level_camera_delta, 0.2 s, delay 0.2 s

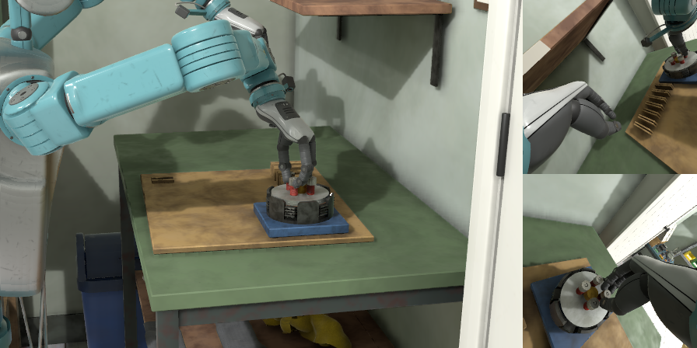R 64 457 1480, 0 100 0, 61 0 -79, 13, tips 12 32 124, 24 59 125, 7 63 126. L -15 326 1814, 17 98 -5, -95 17 27, 1, tips 16 -35 124, 16 -59 125, 7 -43 74. Base. Camera 561, 0 29 96, 100 -1 0

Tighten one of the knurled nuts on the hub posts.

R499491499500498500501t500499500i500501500m500500500 L500500500500500500501t500501500i500500500m500500500 B500500500
